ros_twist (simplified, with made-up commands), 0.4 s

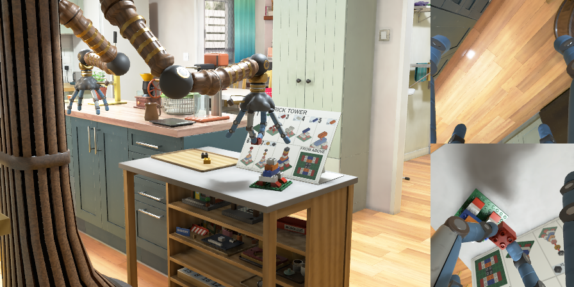R 597 -478 173, -1 1 -100, 93 36 0, 25, tips 0 -23 178, 124 0 174, 0 22 177, -127 0 173. L 454 674 188, 0 0 -100, 0 -100 0, 195, tips 0 110 179, 110 0 179, 0 -110 179, -110 0 179. Base. Camera -770 -1884 529, 62 76 -19, 77 -64 0

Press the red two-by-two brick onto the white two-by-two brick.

right_twist: {linear: {x: 0.007, y: -0.178, z: -0.041}, angular: {x: -0.01, y: -0.01, z: 0.09}}
right_gripper: {position: 0.010}
right_thumb: {thumb_x: 0.000, thumb_y: 0.000, thumb_z: 0.000}
right_index: {index_x: 0.000, index_y: 0.000, index_z: 0.000}
right_middle: {middle_x: 0.000, middle_y: 0.004, middle_z: 0.004}
right_ring: {ring_x: 0.000, ring_y: 0.000, ring_z: 0.000}
left_twist: {linear: {x: 0.000, y: -0.002, z: 0.001}, angular: {x: 0.00, y: 0.00, z: 0.00}}
left_gripper: {position: 0.195}
left_thumb: {thumb_x: 0.000, thumb_y: 0.000, thumb_z: 0.000}
left_index: {index_x: 0.000, index_y: 0.000, index_z: 0.000}
left_middle: {middle_x: 0.000, middle_y: 0.000, middle_z: 0.000}
left_ring: {ring_x: 0.000, ring_y: 0.000, ring_z: 0.000}
cmd_vel: {linear: {x: 0.000, y: 0.000}, angular: {z: 0.000}}
